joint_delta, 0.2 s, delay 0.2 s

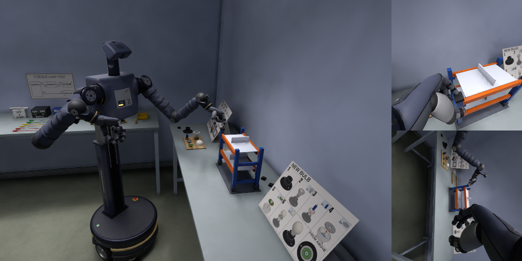R joints 15 61 16 115 98 -84 -73, 469 -348 382, 58 1 -82, 3 100 3, 24, tips 15 28 124, 24 67 126, 6 66 126, -10 40 66, -21 39 60. L joints 33 24 -3 100 17 -83 59, 658 313 297, 39 -40 -83, -73 -68 -2, 19, tips 15 -23 124, 15 -71 126, 6 -43 74, -10 -40 66, -21 -39 59. Torso joints 820. Base. Camera 1306 -990 855, -50 78 -38, 84 55 3

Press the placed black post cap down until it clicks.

R500500501500500500500499t500500500i500500500m500499500l500500500 L492498500517498492506499t500500500i500499500m500500500r500499499l500500500 B500500500
